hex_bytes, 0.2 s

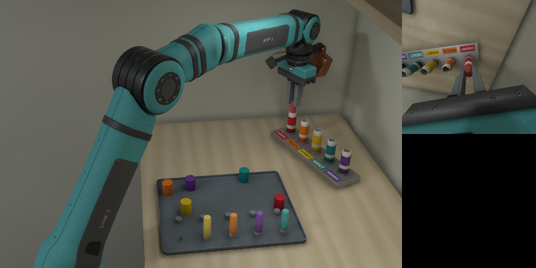R 272 698 1376, 0 100 0, -55 0 84, 16. Camera 823, 0 51 86, 100 0 0

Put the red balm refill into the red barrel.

8007FF898800800800E09
